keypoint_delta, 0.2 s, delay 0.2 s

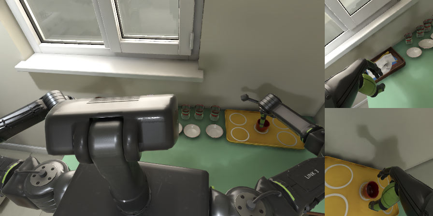R 455 739 628, 11 99 -2, 61 -5 79, 76, tips 15 1 124, 24 92 125, 6 92 125, -10 40 66, -21 39 60. L -318 639 581, 12 99 -1, -23 2 -97, 21, tips 15 -29 124, 23 -65 126, 7 -65 125, -10 -40 66, -21 -39 60. Base. Camera 819, -3 71 70, 100 5 0

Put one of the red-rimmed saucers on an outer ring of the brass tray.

R474494490477500488506501517t500489499i500512500m500512500r500500500l500500500 L500500500501500504499500496t500501500i500499500m500500500r500500500l500500500 B500500500
